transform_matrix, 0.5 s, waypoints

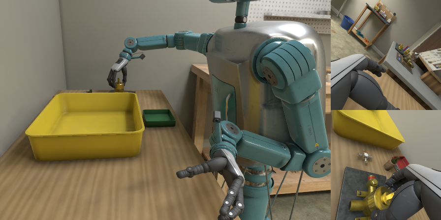R 512 -527 72, -1 -1 -100, 77 63 -1, 46, tips 15 16 124, 21 77 126, 4 77 125. L 362 400 78, 88 46 -13, 47 -87 17, 96, tips 15 12 123, 21 -106 124, 4 -106 125. Base. Camera 522 797 390, -19 -93 -33, -98 18 4
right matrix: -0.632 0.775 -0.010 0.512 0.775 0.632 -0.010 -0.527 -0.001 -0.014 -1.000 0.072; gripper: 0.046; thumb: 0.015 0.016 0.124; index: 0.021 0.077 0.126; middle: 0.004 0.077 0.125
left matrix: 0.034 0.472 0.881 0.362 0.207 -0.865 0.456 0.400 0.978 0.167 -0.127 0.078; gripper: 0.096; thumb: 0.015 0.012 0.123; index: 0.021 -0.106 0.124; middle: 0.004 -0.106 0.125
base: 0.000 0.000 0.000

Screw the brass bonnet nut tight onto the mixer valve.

right matrix: 0.175 0.984 -0.007 0.512 0.985 -0.175 -0.003 -0.526 -0.004 -0.006 -1.000 0.072; gripper: 0.031; thumb: 0.016 0.034 0.122; index: 0.020 0.064 0.124; middle: 0.004 0.069 0.123
left matrix: 0.032 0.472 0.881 0.362 0.207 -0.865 0.456 0.400 0.978 0.168 -0.126 0.078
